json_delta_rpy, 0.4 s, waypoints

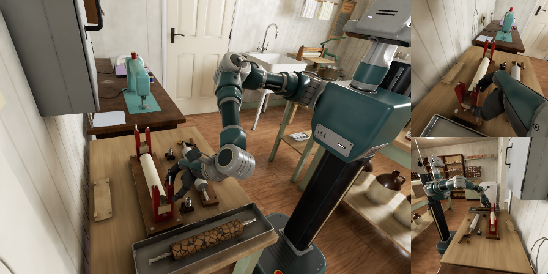R 635 -50 879, 52 1 -85, 0 -100 -1, 40, tips 15 19 124, 24 74 125, 7 74 125, -10 41 63, -22 40 55. Base. Camera 765 343 1339, -40 -74 -55, -90 42 10

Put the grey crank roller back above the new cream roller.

{"arm": {"position": {"x": -26.3, "y": -26.9, "z": 21.6}, "rotation": {"roll": -2.0, "pitch": 5.4, "yaw": 8.7}, "grip": 0.58, "thumb": {"thumb_x": 0.0, "thumb_y": -8.0, "thumb_z": 0.0}, "index": {"index_x": 0.0, "index_y": 8.0, "index_z": 0.0}, "middle": {"middle_x": -1.0, "middle_y": 8.0, "middle_z": 0.0}, "ring": {"ring_x": 0.0, "ring_y": 0.0, "ring_z": 2.0}, "little": {"little_x": 0.1, "little_y": -0.4, "little_z": 2.7}}}
